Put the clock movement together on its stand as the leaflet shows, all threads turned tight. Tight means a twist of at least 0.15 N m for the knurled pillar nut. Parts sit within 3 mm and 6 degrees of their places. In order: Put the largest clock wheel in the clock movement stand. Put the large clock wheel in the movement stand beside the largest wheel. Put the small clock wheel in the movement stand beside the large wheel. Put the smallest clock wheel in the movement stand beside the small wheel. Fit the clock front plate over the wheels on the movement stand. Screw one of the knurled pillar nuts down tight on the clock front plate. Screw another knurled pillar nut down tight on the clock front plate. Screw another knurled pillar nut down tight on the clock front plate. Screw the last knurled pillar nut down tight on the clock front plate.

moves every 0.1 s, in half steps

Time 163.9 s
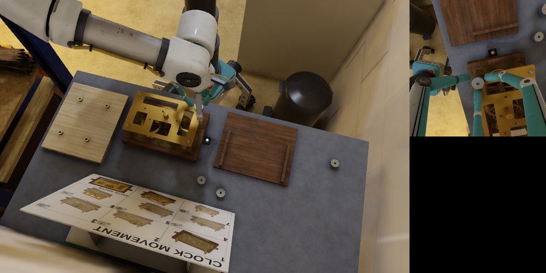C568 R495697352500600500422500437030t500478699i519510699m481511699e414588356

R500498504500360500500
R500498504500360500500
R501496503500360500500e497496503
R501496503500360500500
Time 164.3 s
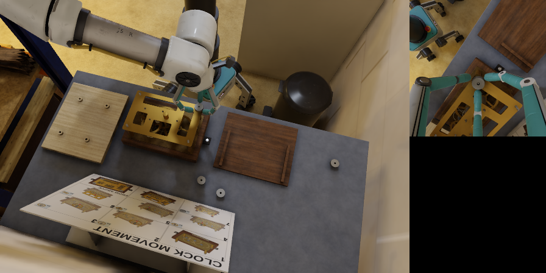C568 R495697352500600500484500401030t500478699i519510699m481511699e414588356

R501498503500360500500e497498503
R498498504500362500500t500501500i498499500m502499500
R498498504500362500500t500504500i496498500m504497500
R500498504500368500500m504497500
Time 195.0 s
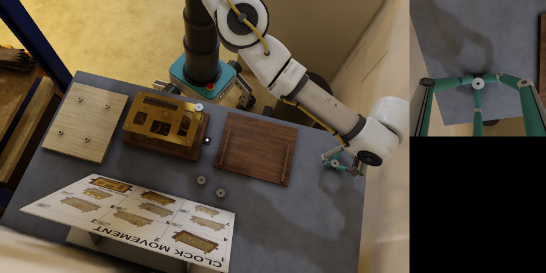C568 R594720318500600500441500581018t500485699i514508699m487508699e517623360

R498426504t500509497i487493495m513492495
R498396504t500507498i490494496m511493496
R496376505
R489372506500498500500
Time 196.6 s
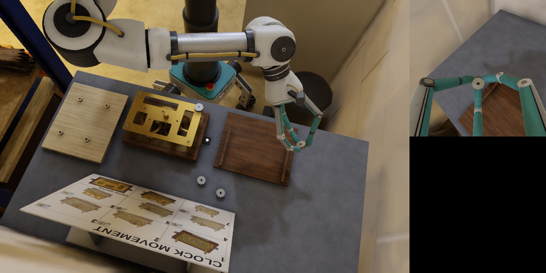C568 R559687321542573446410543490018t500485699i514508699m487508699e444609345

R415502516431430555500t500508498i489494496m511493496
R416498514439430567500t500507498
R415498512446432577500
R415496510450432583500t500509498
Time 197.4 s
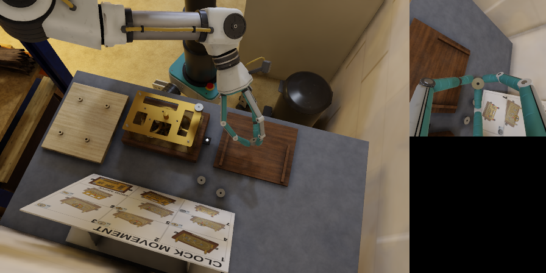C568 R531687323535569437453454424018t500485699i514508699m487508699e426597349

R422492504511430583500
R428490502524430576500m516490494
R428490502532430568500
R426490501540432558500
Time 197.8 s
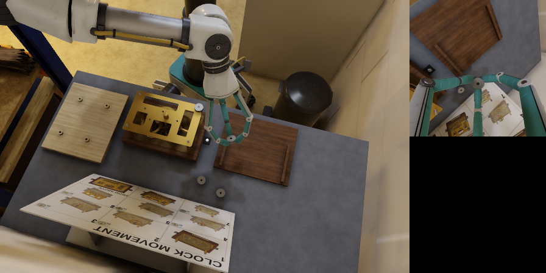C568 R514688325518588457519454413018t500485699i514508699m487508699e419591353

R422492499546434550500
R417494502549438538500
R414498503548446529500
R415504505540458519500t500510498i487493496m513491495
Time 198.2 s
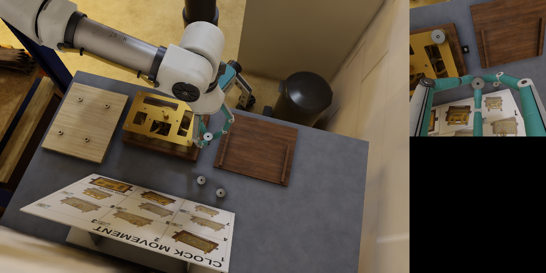C568 R499688326504599487558487419018t500485699i514508699m487508699e414588356

R426508506528472510500t500511497i486492495m515490494
R447514506516484504500t500510497i487493496m513491495
R467512506507492503500t500508497i490494496m511493496
hold
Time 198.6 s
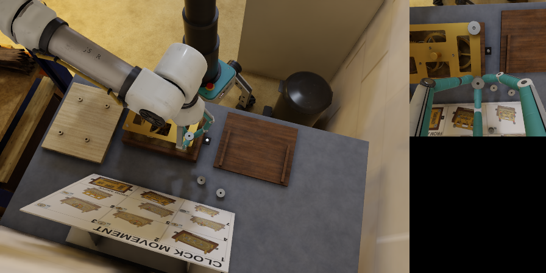C568 R489690327500600500568500427018t500485699i514508699m487508699e411586358

hold
Rt500508498
R500498504
hold
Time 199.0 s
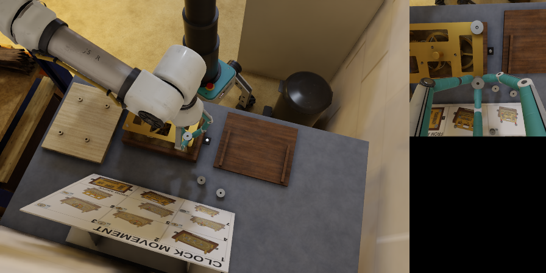C568 R488691327500600500568501427018t500484699i514508699m487508699e411586358

hold
hold
R501498503
R503498503
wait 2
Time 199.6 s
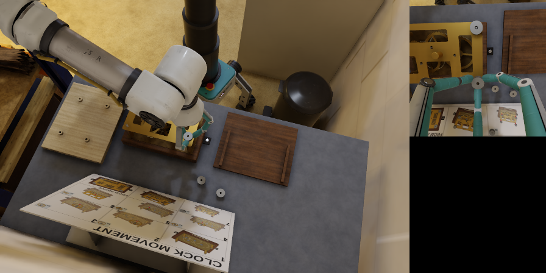C568 R489691327500600500568501427018t500484699i514508699m487508699e411586358

hold
R499500502498500499500
R499504502
R499510502
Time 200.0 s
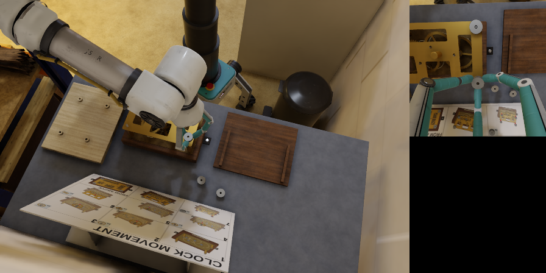C568 R489692327500600500568500427018t500484699i514508699m487508699e411586358

R499514502
R499516502501500498500
R499516502
R498514504
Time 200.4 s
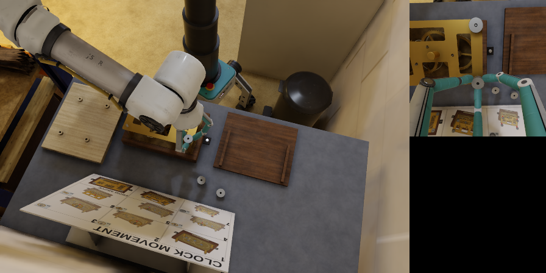C568 R488695327500600500568500427018t500484699i514508699m487508699e412586357

R500512504
R500510504
hold
hold
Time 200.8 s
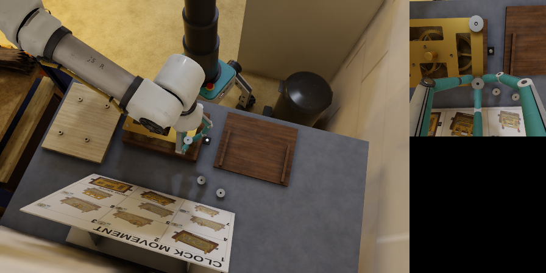C568 R488697327501600500568500427018t500484699i514508699m487508699e412587357

Rt500510497i489494496m512492495
Rt500511496i487493495m514491494
Rt500512496i486492495m516490494
hold
R503498503498506499500i486491495
R503498503500544500500
R503498503500588500500
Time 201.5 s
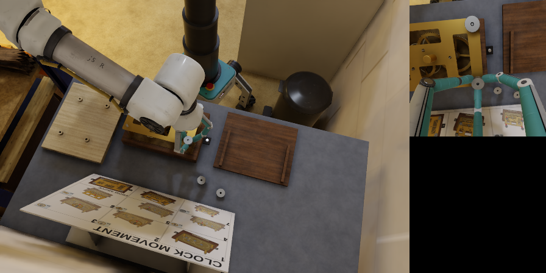C568 R488697327501600500564499423018t500485699i514507699m487508699e412587357

R501498503500620500500
R501498503500634500500
R501498503500638500500
R503498503500638500500
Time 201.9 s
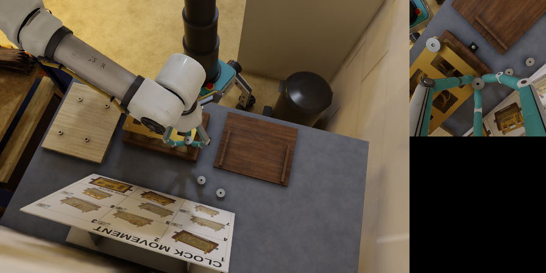C568 R488697327500600500496500400018t500485699i514507699m487508699e413587357

R501498503498636499500
R501498503498636499500
R501498503498636499500
R501498503500638500500
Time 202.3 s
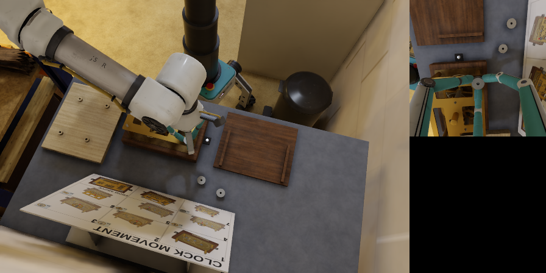C568 R488697327500600499425499434018t500485699i514507699m487508699e413587357

R501498503500638500500i485493495m515488494
R501498503500638500500
R501498503500636500500
R501498503500636500500
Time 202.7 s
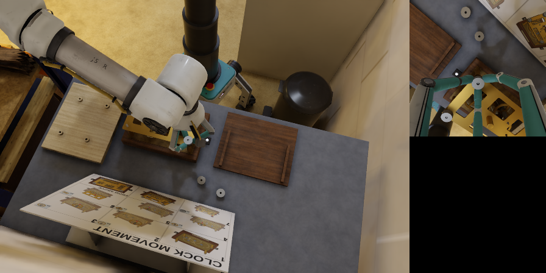C568 R489697327499600500402499518018t500485699i514508699m487508699e413587356

R501498503500636500500
R499498502498636499500
R498498504498636499500
R498498504500636500500
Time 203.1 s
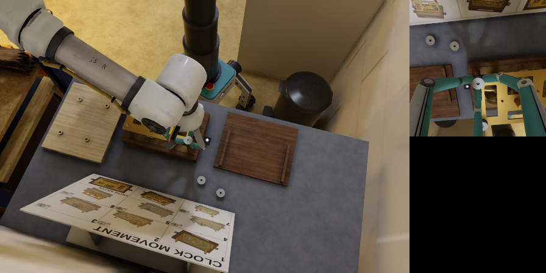C568 R489697327500600500445500583018t500485699i514508699m487508699e413587356

R500498504500638500500
R501498503500638500500
R500498504500638500500
R498498504500636500500
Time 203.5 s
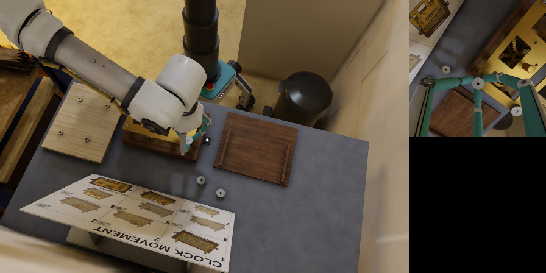C568 R489697327500600501522499597018t500485699i514508699m487508699e413587356

R498498504500636500500t500508498i489495496m510492496
R500498504500636500500
R500498504500636500500
R500498504500638500500
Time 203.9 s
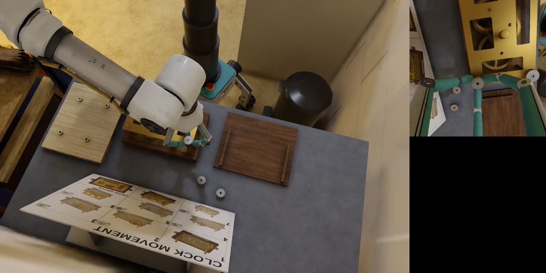C568 R489697327500600500580500560018t500484699i514508699m487508699e413586357

R500498504500638500500
R500498504500630500500t500506498i492496498m508494497
R500498504500594500500t500502499i498499499m503498499
R500498504500546500500t500499500i501500500m500501500
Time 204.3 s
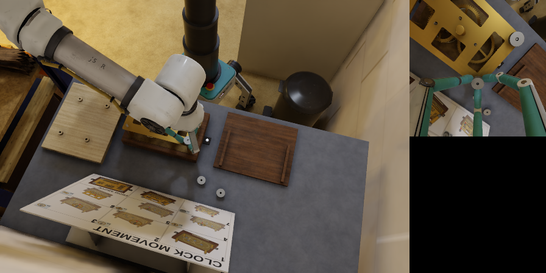C568 R488697327500600500599500486020t500483699i514508699m486508700e413586357

R500498504500476500500t500499500i501501500m499501500
R500498504500418500500t500498500i502501500m498500500
R501498503500378500500t500498500i502502500m498500500
R501496503500364500500t500496500i503502500m498502500
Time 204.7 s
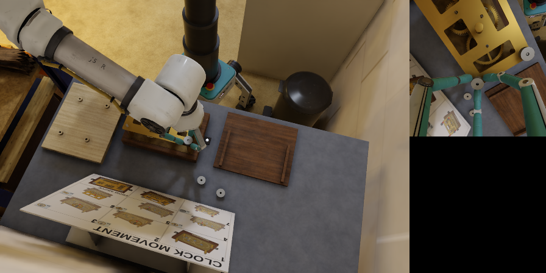C568 R489697327500600500595500531025t500481699i517509699m484509700e413586357

R501496503500360500500t500498500i502501500m498502500
R499496502500360500500t500498500i501501500m498502500
R499498502500360500500
R501498503500362500500i501501500
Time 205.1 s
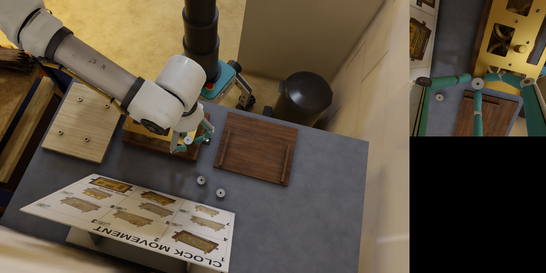C568 R488697327500600501542499591030t500478699i518511699m482511700e413586356

R500498504500362500500
R500496504500360500500
R498496504500360500500
R498496504500360500500
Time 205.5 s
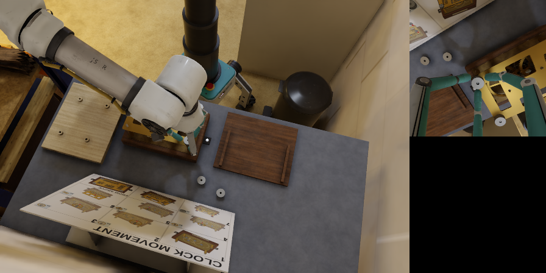C568 R489697327500600501472499596030t500478699i519511699m482511700e413586356

R501498503500360500500
R501498503500360500500
R500498504500360500500
R498498504500362500500
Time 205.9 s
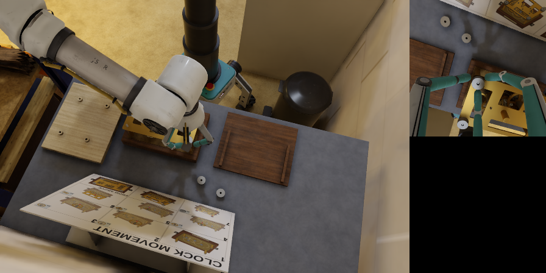C568 R488697327499600501406499535030t500478699i519511699m482511700e414587356

R500496504500362500500
R501496503500360500500
R501496503500360500500
R498498504500360500500
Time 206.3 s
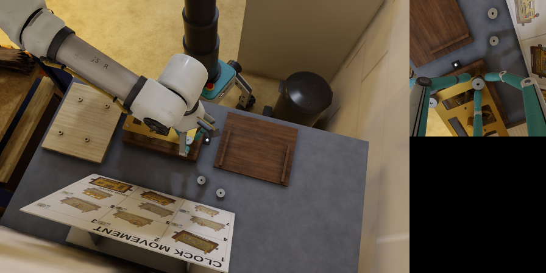C568 R489697327499600500406499465030t500478699i519511699m482511700e414586356

R498498504500360500500
R498498504500360500500
R501498503500360500500
R501498503500362500500
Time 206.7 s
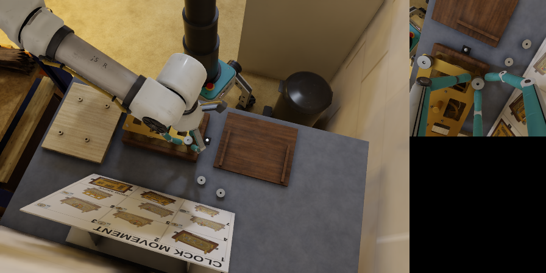C568 R488697327500600499472499404030t500478699i519511699m482511700e413586356

R501496503500362500500
R500496504500360500500t500502500i498499500m503498499
R500496504500360500500t500504500i496498500m505497499
R500498504500368500500t500504500m505497500
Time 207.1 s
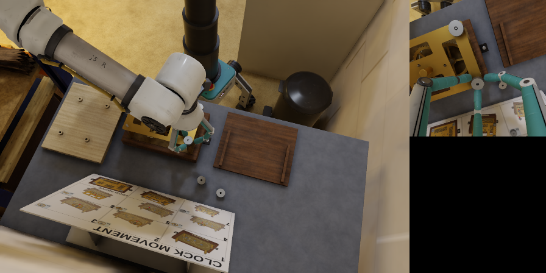C568 R489697327500600499551499414024t500481699i517510699m484509699e413585356

R499498502500406500500t500504500i496498500
R501498503500450500500t500504500i496498500m499501500
Rt500501500i496498500
Rt500502499i498498499m505498498
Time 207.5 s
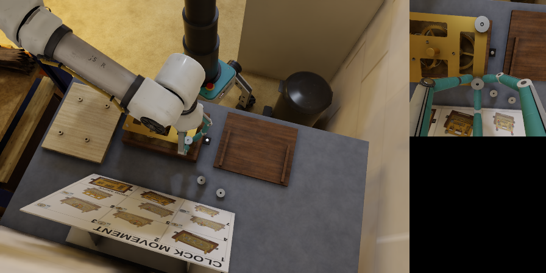C568 R489697327501600500575499434021t500483700i513509700m484509699e413585356

Rt500507498i493495497m511494497
R499498502500508500500t500506498i495496498m509495498
R498496504500546500500t500507498i493495498m508495498
R500496504500590500500t500508497i491495497m509494497
R500496504500622500500t500509497i490494496m510493496
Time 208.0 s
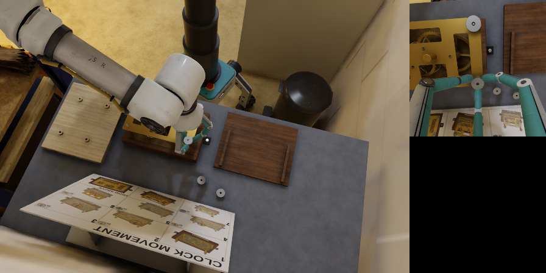C568 R488697327500600500559499419019t500484699i514507699m487509699e413585356

R500498504500634500500i489494496m510492496
R500496504500638500500m510491496
R500496504500638500500i489494496
R500496504500638500500i488494496
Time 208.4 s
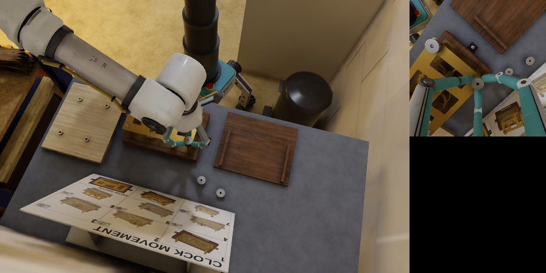C568 R488697327500600500484500401019t500484699i514508699m487509699e413586356

R500498504498638499500t500509497i488494495m511490495
R500496504498640499500i488493495
R500496504498640499500i487493495
R500496504500640500500t500510497
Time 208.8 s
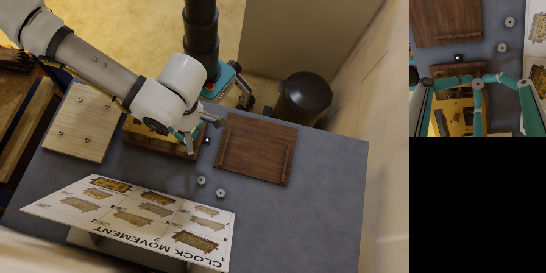C568 R488697327499600499417499445018t500484699i514508699m487508699e413586356

R500496504500638500500m512490495
R500496504500638500500m512489495
R500496504500638500500i486492495
R500496504498640499500t500511497
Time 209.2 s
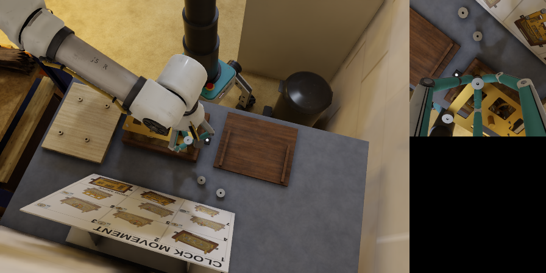C568 R488697327499600500403499523018t500484699i514508699m487508699e414586356

R500496504498640499500m513489495
R501496503498640499500i485492494
R501496503500638500500
R501496503500638500500
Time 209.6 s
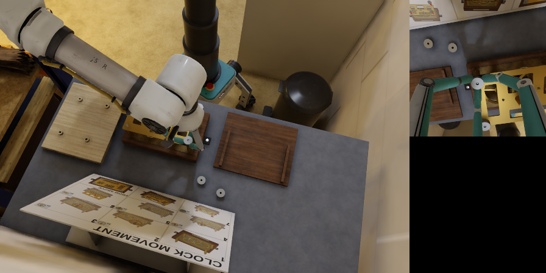C568 R488697327499600500442499581018t500484699i514507699m487507699e414586356

R501496503500638500500
R501496503500640500500
R499496502500640500500
R499496502500640500500
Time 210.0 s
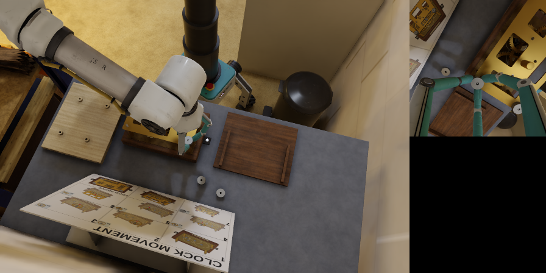C568 R488697327500600501529499596018t500484699i513507699m487507699e414585356

R498496504500638500500
R498496504498638499500
R500496504500638500500i486491494m513488494
R500496504500640500500
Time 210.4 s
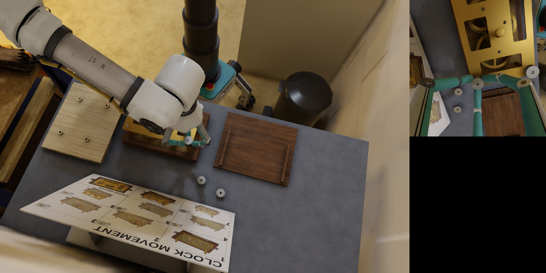C568 R488697327501600500590499544018t500484699i513507699m486507699e413585356

R500496504500632500500t500509497i490493496m510491495
R498496504500596500500t500503499i497498499m504497499
R498496504500548500500t500499500i500501500m500501500
R498496504500476500500t500499500i501501500m499501500
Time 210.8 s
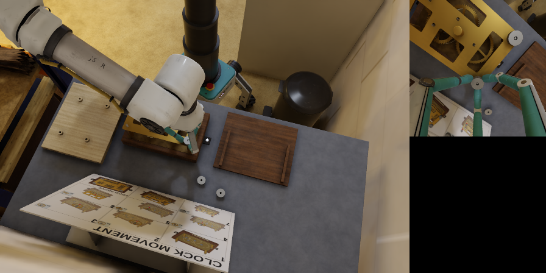C568 R488697327501600500599499485020t500483699i514508699m486509700e413584356

R500496504500418500500t500498500i501501500m498500500
R501496503500378500500t500498500i502501500m498500500
R501498503500364500500t500497500i503501500m498502500
R501498503500360500500
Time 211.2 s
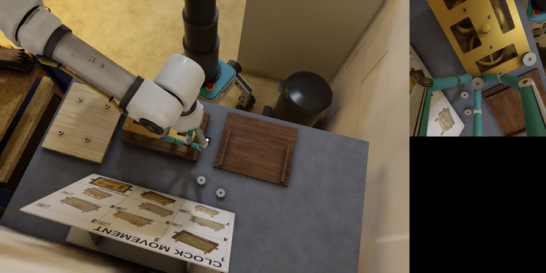C568 R488697327501600501591499541025t500480699i516509699m483509700e413585356

R500498504500360500500i502501500m498502500
R500498504500360500500t500499500
R500498504500360500500i501501500
R501498503498360499500
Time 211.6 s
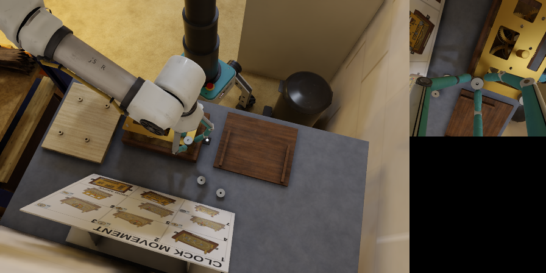C568 R488697327500600501532499595030t500479699i518510699m481511700e414585356

R501496503498362499500
R499496502498362499500
R498496504499360502500
R498498504499360502500
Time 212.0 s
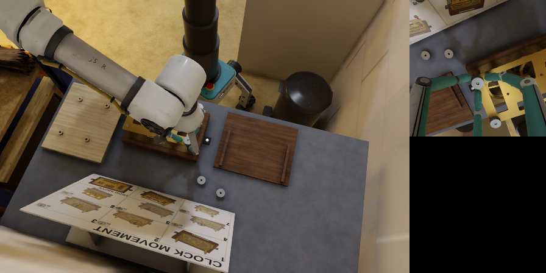C568 R488697327500600501452499588030t500479699i519511699m481511700e414585356

R500498504500360500500
R501498503500360500500
R501496503500360500500
R501496503500360500500
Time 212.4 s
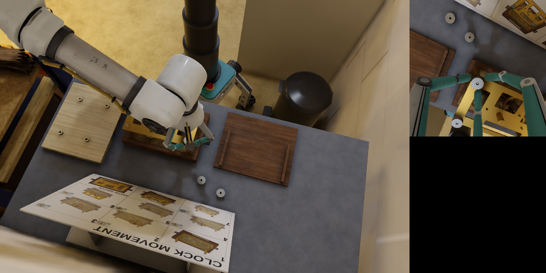C568 R488697327499600500403499525030t500479699i519511699m481511700e414585356

R500496504500362500500
R500498504500362500500
R500498504500360500500
R500498504500360500500
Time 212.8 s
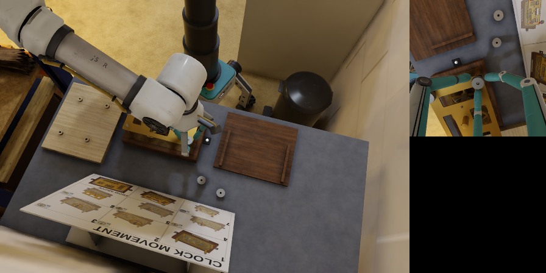C568 R488697327499600500416499446030t500479699i519511699m481511700e414585356

R500498504500360500500
R498498504500360500500
R499496502500360500500
R499496502500360500500
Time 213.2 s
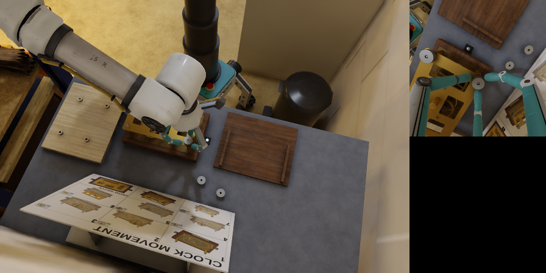C568 R488697327500600499483499401030t500479699i519511699m481511700e414584356

R501496503500362500500t500502500i498499500m503498499
R501498503500362500500t500504500i496498500m505497499
R501498503500368500500t500504500m505497500
R499498502500406500500t500504500i496498500m504498500
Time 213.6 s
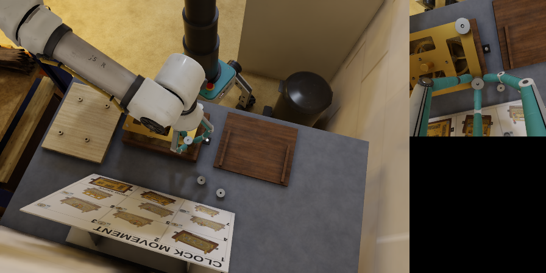C568 R488697327501600500559499420023t500482699i515509699m485509699e414584356

R500498504500450500500t500504500i496498500m499500500
Rt500500501i500499500m502500499
R500496504t500504499i495496498m508496498
Rt500508497i490493496m514493496
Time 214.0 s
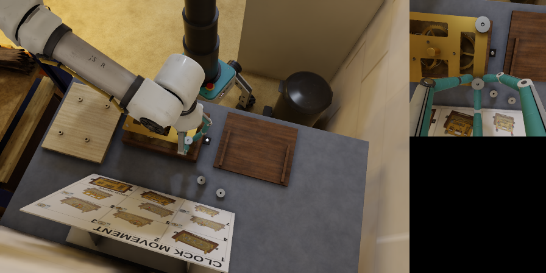C568 R488697327501600500576499435021t500483700i514509699m485509699e414584356

R499496502500508500500t500507497i491495497m511494497
R500498504500546500500t500507497i490494496m511493496
R500498504500588500500i489495496
R500498504500622500500
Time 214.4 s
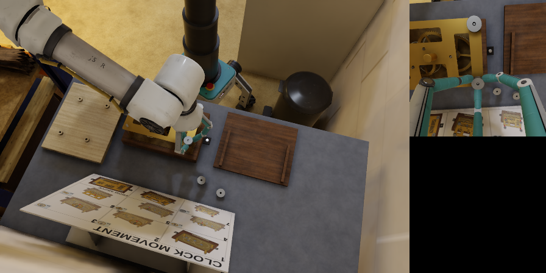C568 R488697327501600500566500425019t500484699i514508699m486508700e414584356

R500496504500634500500
R500496504500638500500
R500496504500640500500
R500498504500640500500
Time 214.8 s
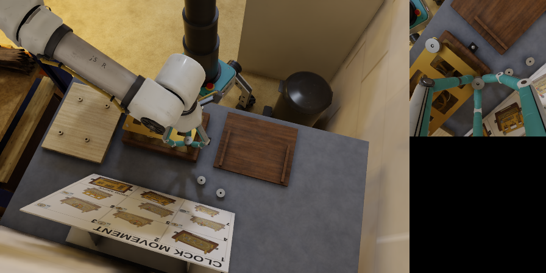C568 R488697327500600500494500400019t500484699i514508699m486508700e414584356

R500498504500640500500
R500496504500638500500
R500496504500638500500
R500496504500640500500
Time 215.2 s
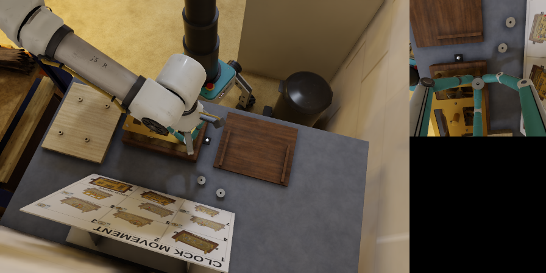C568 R488697327500600500417500444019t500484699i514508699m486508699e414584356

R500496504500640500500
R500496504500640500500
R500496504500638500500i488496496m510492496
R500496504500638500500
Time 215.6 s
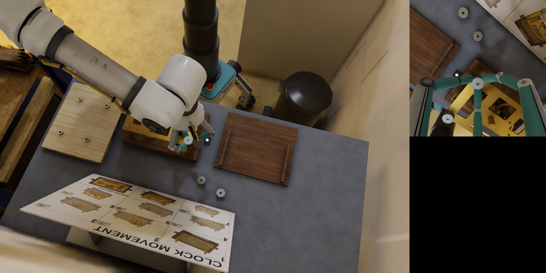C568 R488697327500600500403500523019t500484699i514508699m486508699e414584356

R500496504500640500500
R500496504500640500500
R500496504500640500500t500508498i487495496m512492496
R500496504500638500500t500507498i489497496m510494496
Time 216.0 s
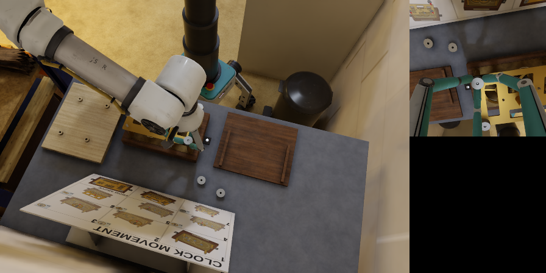C568 R488697327500600501450499587019t500484699i514508699m486507699e414584356

R500496504500638500500
R501496503500640500500t500508498
R501496503500640500500
R501496503500640500500
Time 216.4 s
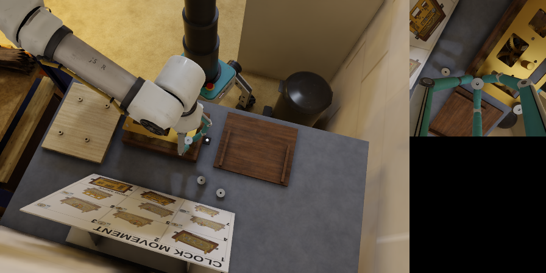C568 R488697327500600501529499596019t500484699i513508699m486507699e414584356

R500496504500638500500
R500496504500638500500
R500496504500640500500
R500496504500640500500i490495497m511494496
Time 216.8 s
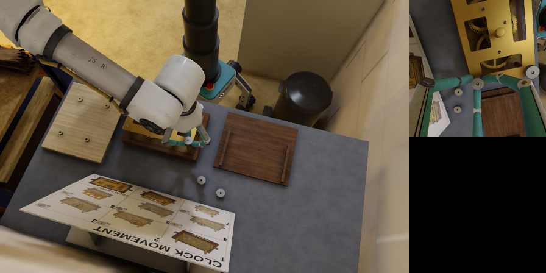C568 R488697327501600500590499544019t500484699i513509699m485507699e414583356

R500496504500632500500t500505498i493496498m509495497
R500496504500596500500t500502499i498499499m503498499
R498496504500548500500t500499500i500501500m499500500
R498496504500478500500t500499500i501501500m499500500
